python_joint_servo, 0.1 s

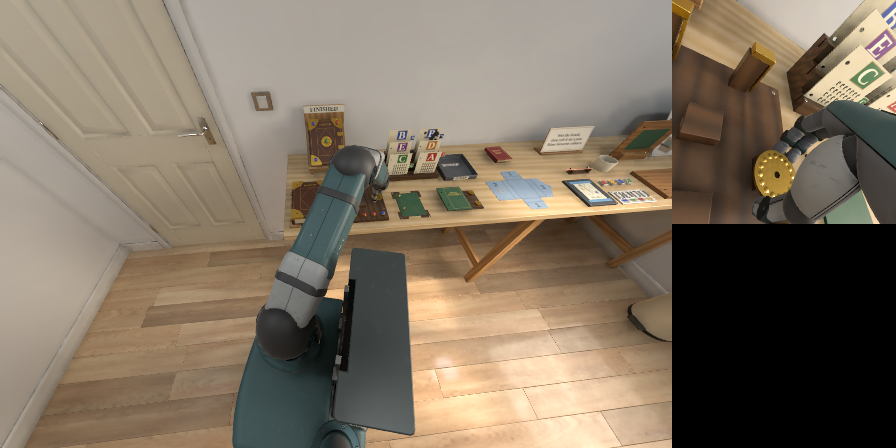R joints 108 56 80 6 0, -134 -665 37, 0 -2 -100, -31 -95 2, 48, tips 15 15 124, 24 78 125, 6 78 125. Torso joints 679. Base. Head -82 52. Camera -50 98 774, 9 -61 -79, -99 -14 0
arm.servo_j([1.877, 0.976, 1.399, 0.101, 0.005])
arm.gripper.move(0.048)
arm.move_thumb(0.015, 0.015, 0.124)
arm.move_index(0.024, 0.078, 0.125)
arm.move_middle(0.006, 0.078, 0.125)
torso.move(0.679)
base.move(0.000, 0.000, 0.000)
head.move(-1.430, 0.906)

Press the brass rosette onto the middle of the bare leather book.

arm.servo_j([1.877, 0.965, 1.403, 0.107, 0.005])
arm.gripper.move(0.032)
arm.move_thumb(0.015, 0.021, 0.124)
arm.move_index(0.024, 0.076, 0.124)
arm.move_middle(0.006, 0.075, 0.125)
head.move(-1.428, 0.906)
